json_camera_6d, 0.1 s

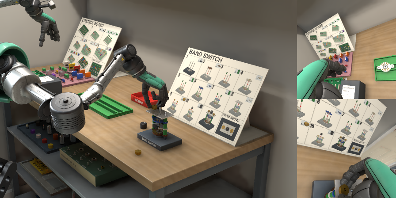R 20 21 1543, -1 94 35, 99 -3 10, 16, tips 14 31 124, 24 61 125, 6 63 125, -10 40 66, -22 39 60. L -425 -248 1825, -1 94 34, -39 31 -87, 96, tips 15 12 123, 21 -106 124, 4 -106 125, -13 -107 122, -28 -104 102. Base. Camera 1525, 1 -94 -34
{"right": {"position": [0.020, 0.021, 1.543], "rotation": [-0.101, -0.344, 0.933, 0.995, -0.027, 0.098], "gripper": 0.016, "thumb": [0.014, 0.031, 0.124], "index": [0.024, 0.061, 0.125], "middle": [0.006, 0.063, 0.125], "ring": [-0.010, 0.040, 0.066], "little": [-0.022, 0.039, 0.060]}, "left": {"position": [-0.425, -0.248, 1.825], "rotation": [0.922, 0.140, -0.360, -0.386, 0.313, -0.868], "gripper": 0.096, "thumb": [0.015, 0.012, 0.123], "index": [0.021, -0.106, 0.124], "middle": [0.004, -0.106, 0.125], "ring": [-0.013, -0.107, 0.122], "little": [-0.028, -0.104, 0.102]}, "base": [0.000, 0.000, 0.000]}

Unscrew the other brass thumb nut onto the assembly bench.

{"right": {"position": [0.019, 0.021, 1.542], "rotation": [-0.459, -0.305, 0.834, 0.888, -0.141, 0.437], "gripper": 0.000, "thumb": [0.017, 0.049, 0.118], "index": [0.022, 0.054, 0.123], "middle": [0.006, 0.057, 0.122], "ring": [-0.010, 0.041, 0.063], "little": [-0.021, 0.039, 0.057]}, "left": {"position": [-0.425, -0.248, 1.824], "rotation": [0.922, 0.140, -0.360, -0.386, 0.313, -0.868], "gripper": 0.096, "thumb": [0.015, 0.012, 0.123], "index": [0.021, -0.106, 0.124], "middle": [0.004, -0.106, 0.125], "ring": [-0.013, -0.107, 0.122], "little": [-0.028, -0.104, 0.102]}, "base": [0.000, 0.000, 0.000]}
